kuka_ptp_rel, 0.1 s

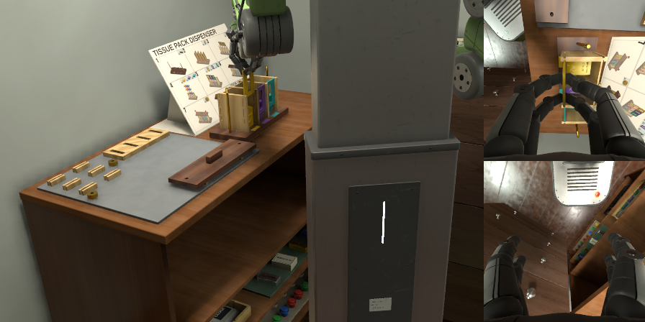R joints -17 -55 52 115 120 148 47, 261 -143 150, 0 0 -100, 0 100 0, 126, tips 18 -74 147, 18 74 147, -18 74 147, -18 -74 147. L joints 5 -3 65 53 116 153 -12, 528 232 211, 0 -1 -100, 55 84 -1, 0, tips 19 6 146, 18 -8 146, -18 -7 147, -18 7 146. Torso joints 766. Base. Camera -1165 267 672, 91 0 -41, -3 -100 -7

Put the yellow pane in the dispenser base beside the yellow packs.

R: PTP_REL {A1 0.01, A2 -0.47, A3 0.91, A4 -0.16, A5 -0.52, A6 0.64, A7 -0.53}
L: PTP_REL {A1 -0.02, A2 -0.19, A3 -1.19, A4 0.06, A5 2.48, A6 -3.05, A7 2.49}
L: GRIP(0.1)
SET_torso({t1 -2.8})
